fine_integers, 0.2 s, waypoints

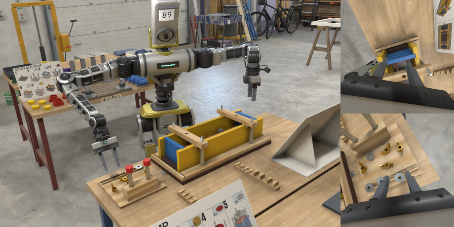R 444 -354 866, 48 17 -86, 14 -98 -12, 45. L 269 399 1031, 0 0 -100, 99 -16 0, 50. Base. Camera 1664 -359 1604, -90 21 -39, 24 97 -5
44358,-35371,86626,-28837,-1592,-7668,4487,26895,39931,103108,23865,20381,20,5034,0,0,0

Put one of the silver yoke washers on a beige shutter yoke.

44171,-35332,85728,-28823,-1417,-7526,4487,26892,39915,103104,23868,20377,19,5034,8,3,2
